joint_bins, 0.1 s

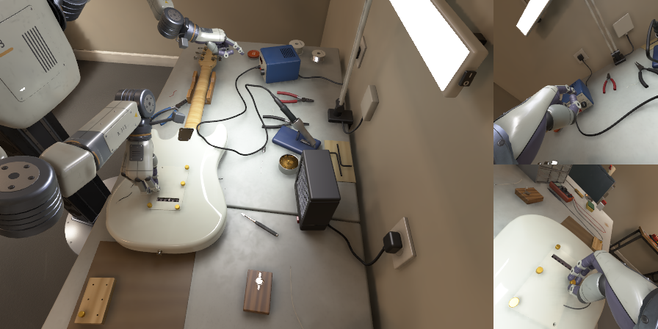R joints 82 16 -104 111 71 -114 170, 422 -83 82, 0 0 -100, 29 -96 0, 3, tips 14 36 124, 24 54 125, 6 54 125, -10 43 56, -22 42 51. L joints 41 99 -73 135 5 -63 106, 429 465 138, 32 20 -93, -79 -48 -37, 0, tips 33 -78 94, 29 -110 121, 5 -40 64, -10 -37 59, -22 -37 54. Torso joints 640. Base. Camera 791 -405 716, -19 58 -79, 95 31 0

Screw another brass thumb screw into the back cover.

136 128 119 135 123 138 115 27 128 126 128 128 131 128 128 130 128 128 128 128 128 128 128 128 128 128 128 128 128 128 0 128 128 128 128 128 128 128 128 128 128 128 128 128 128 128 128 128 128 128
